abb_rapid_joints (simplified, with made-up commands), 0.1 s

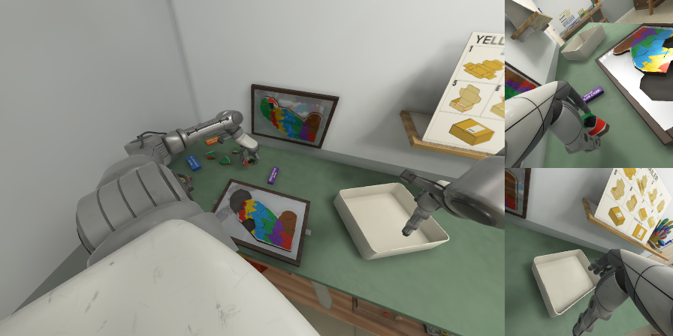R joints 79 41 -64 113 -127 93 -97, 561 -23 305, 0 0 -100, 100 0 0, 104, tips 9 -10 133, 25 112 135, 7 113 135, -11 113 131. L joints 5 64 -5 87 95 -68 -62, 507 564 77, 1 1 -100, -55 83 1, 30, tips 13 -18 134, 16 -79 135, 7 -48 69, -11 -46 62. Torso joints 821. Base. Head 50 47. Camera 106 64 719, 44 52 -73, 77 -64 0
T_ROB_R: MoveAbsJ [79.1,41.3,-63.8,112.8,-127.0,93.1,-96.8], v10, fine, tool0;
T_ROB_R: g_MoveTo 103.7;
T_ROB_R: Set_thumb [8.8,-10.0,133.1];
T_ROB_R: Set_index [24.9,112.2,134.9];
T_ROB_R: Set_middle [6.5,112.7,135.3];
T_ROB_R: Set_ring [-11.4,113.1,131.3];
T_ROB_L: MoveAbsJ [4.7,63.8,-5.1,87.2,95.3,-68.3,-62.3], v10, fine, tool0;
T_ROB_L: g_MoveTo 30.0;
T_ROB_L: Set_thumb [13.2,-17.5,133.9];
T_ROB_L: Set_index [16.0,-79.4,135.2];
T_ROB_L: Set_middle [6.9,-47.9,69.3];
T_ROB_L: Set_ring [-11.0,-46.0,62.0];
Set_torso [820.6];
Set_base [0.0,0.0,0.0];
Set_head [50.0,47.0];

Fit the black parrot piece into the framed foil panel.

T_ROB_L: MoveAbsJ [8.7,63.8,-7.9,84.4,100.4,-80.3,-79.8], v200, fine, tool0;
T_ROB_L: g_MoveTo 14.9;
T_ROB_L: Set_thumb [13.2,-24.2,133.6];
T_ROB_L: Set_index [17.2,-73.0,134.2];
T_ROB_L: Set_middle [6.9,-48.0,69.2];
T_ROB_L: Set_ring [-11.0,-46.3,62.1];
Set_base [0.0,0.1,0.0];
